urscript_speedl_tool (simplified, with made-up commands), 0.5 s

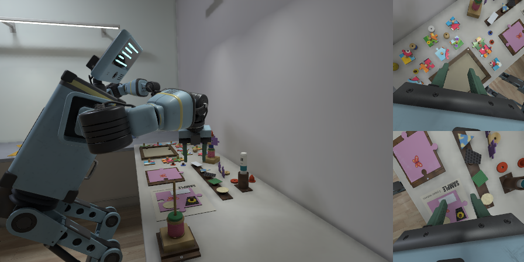R -11 230 766, -2 97 25, 100 0 8, 56. L -194 133 1340, 38 89 -24, -55 1 -84, 46. Base. Camera 359, 0 17 99, 100 2 0

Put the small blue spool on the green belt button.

right: speedl(in_tool([0.000, 0.000, 0.000, 0.00, 0.00, 0.00]), a=5)
right: rq_move(126)
left: speedl(in_tool([0.000, 0.000, 0.000, 0.00, 0.00, 0.00]), a=5)
left: rq_move(149)
set_base([0.166, 0.116, 0.000])
